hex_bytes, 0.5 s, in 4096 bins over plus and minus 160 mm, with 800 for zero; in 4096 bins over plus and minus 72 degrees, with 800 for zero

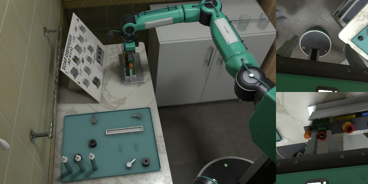R -43 1006 1003, 0 100 0, -12 0 99, 23. L 141 814 174, 0 100 0, -57 0 83, 110. Base. Camera 1175, 0 79 61, 100 0 0

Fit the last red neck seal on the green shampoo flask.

7EC80885A800800800E2E800800800800800800000800800800
